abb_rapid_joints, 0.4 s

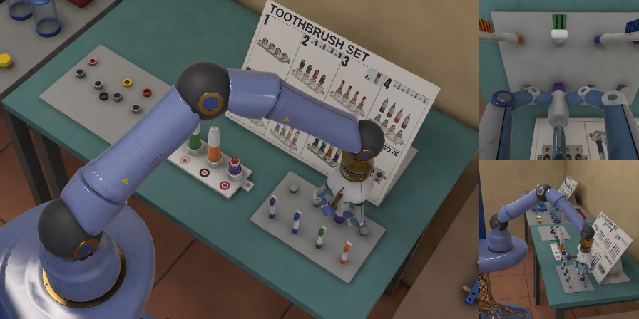R joints 18 48 -31 81 27 58 -115, 495 -327 895, 0 1 -100, 50 86 0, 19, tips 0 -18 131, 15 9 132, -15 8 132. Torso joints 530. Base. Camera -285 -560 2186, 48 31 -82, 58 -81 4
MoveAbsJ [17.7,48.2,-31.0,81.4,27.2,58.2,-114.6], vmax, fine, tool0;
g_MoveTo 19.3;
Set_thumb [0.0,-18.4,131.4];
Set_index [15.3,8.6,131.8];
Set_middle [-14.7,8.5,132.0];
Set_torso [530.0];
Set_base [0.0,0.0,0.0];

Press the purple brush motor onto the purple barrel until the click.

MoveAbsJ [17.0,46.3,-32.1,80.8,26.4,60.7,-114.0], vmax, fine, tool0;
g_MoveTo 4.5;
Set_thumb [0.0,-4.0,121.5];
Set_index [-4.4,-2.3,115.3];
Set_middle [5.5,-2.6,114.9];
Set_base [0.0,0.1,0.0];
